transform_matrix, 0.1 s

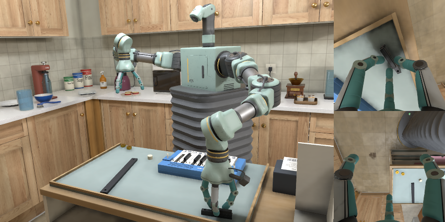R 375 -252 277, 0 0 -100, 0 100 0, 142, tips 0 -82 147, 71 41 147, -71 41 147. L 506 579 36, 0 0 -100, 80 60 0, 26, tips 0 21 147, 18 -10 147, -19 -11 146. Base. Camera 1024 1130 505, -53 -82 -23, -83 55 -4
right matrix: -1.000 0.000 -0.003 0.375 0.000 1.000 0.001 -0.252 0.003 0.001 -1.000 0.277; gripper: 0.142; thumb: 0.000 -0.082 0.147; index: 0.071 0.041 0.147; middle: -0.071 0.041 0.147
left matrix: -0.603 0.798 -0.003 0.506 0.798 0.603 -0.001 0.579 0.001 -0.003 -1.000 0.036; gripper: 0.026; thumb: 0.000 0.021 0.147; index: 0.018 -0.010 0.147; middle: -0.019 -0.011 0.146
base: 0.000 0.000 0.000

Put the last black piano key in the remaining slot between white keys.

right matrix: -1.000 0.000 -0.002 0.375 0.000 1.000 0.000 -0.252 0.002 0.000 -1.000 0.277
left matrix: -0.603 0.798 -0.003 0.506 0.798 0.603 0.000 0.579 0.001 -0.003 -1.000 0.036; gripper: 0.022; thumb: 0.000 0.016 0.147; index: 0.014 -0.008 0.147; middle: -0.016 -0.009 0.146
